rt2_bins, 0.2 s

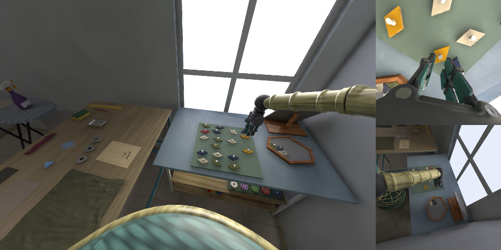R 857 -65 64, 0 1 -100, 82 57 0, 23. Camera 125 37 670, 67 33 -67, 45 -89 0

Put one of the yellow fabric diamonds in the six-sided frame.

0 128 128 120 128 128 128 203
